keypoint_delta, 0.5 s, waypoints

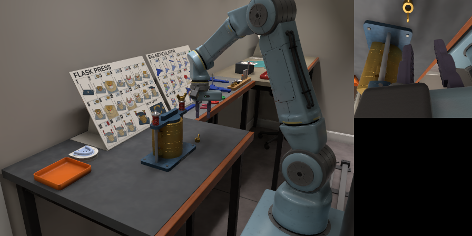R 82 371 1024, 0 99 -14, 100 0 -5, 27. Camera 483, 0 35 94, 100 0 0

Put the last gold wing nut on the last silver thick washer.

R480582512512498479510498504
